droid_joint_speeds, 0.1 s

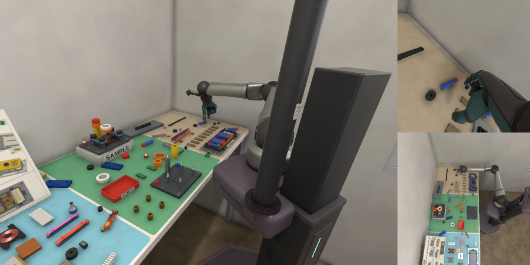R joints 48 79 82 78 -115 83 85, 671 -169 59, -4 -2 -100, 62 -79 0, 50, tips 15 2 124, 15 91 125, 6 43 74, -10 40 66, -22 39 60. Torso joints 619. Base. Camera -301 518 487, 77 -50 -41, -52 -85 6

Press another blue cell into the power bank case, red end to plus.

[-0.37, 0.10, -0.01, -0.58, -0.04, 0.33, 0.42, 0.48, 0.000, 0.000, 0.000, 0.000, 0.000, 0.000, 0.000, 0.000, 0.000, 0.000, 0.000, 0.000, 0.000, 0.000, 0.000, -0.004, 0.000, 0.000, 0.00]
